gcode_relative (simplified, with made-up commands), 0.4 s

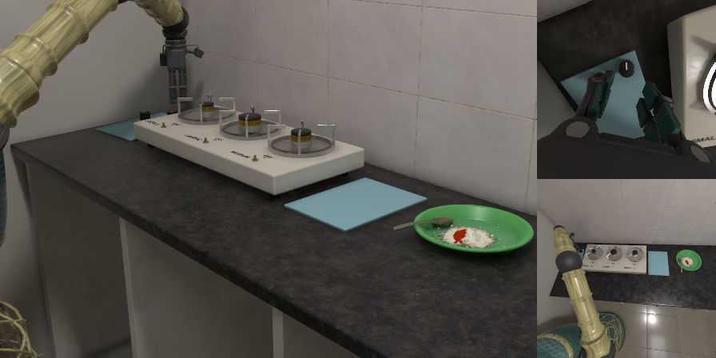R 850 234 96, -2 0 -100, -56 -83 1, 48. Base. Camera -346 -1612 597, 61 72 -34, 76 -65 -2

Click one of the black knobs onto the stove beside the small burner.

G91 G1 X15.7 Y-4.8 Z-15.5
